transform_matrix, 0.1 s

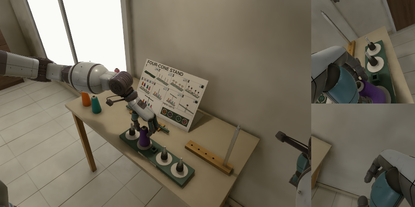R 776 -497 242, -1 -1 -100, 100 0 -1, 20, tips 24 30 133, 25 87 135, 9 54 93. L 566 54 121, 1 0 -100, -49 87 0, 37, tips 21 -27 153, 34 -85 155, 9 -84 155. Base. Camera 204 -492 789, 49 62 -61, 79 -61 1
right matrix: -0.004 1.000 -0.007 0.776 1.000 0.004 -0.006 -0.497 -0.006 -0.007 -1.000 0.242; gripper: 0.020; thumb: 0.024 0.030 0.133; index: 0.025 0.087 0.135; middle: 0.009 0.054 0.093
left matrix: -0.874 -0.486 0.007 0.566 -0.486 0.874 0.004 0.054 -0.008 0.000 -1.000 0.121; gripper: 0.037; thumb: 0.021 -0.027 0.153; index: 0.034 -0.085 0.155; middle: 0.009 -0.084 0.155
base: 0.000 0.000 0.000

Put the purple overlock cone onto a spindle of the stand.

right gripper: 0.021; thumb: 0.024 0.029 0.133; middle: 0.009 0.054 0.092
left matrix: -0.874 -0.486 0.007 0.566 -0.486 0.874 0.004 0.054 -0.008 0.000 -1.000 0.146; gripper: 0.054; thumb: 0.021 -0.018 0.153; index: 0.034 -0.095 0.155; middle: 0.009 -0.096 0.155
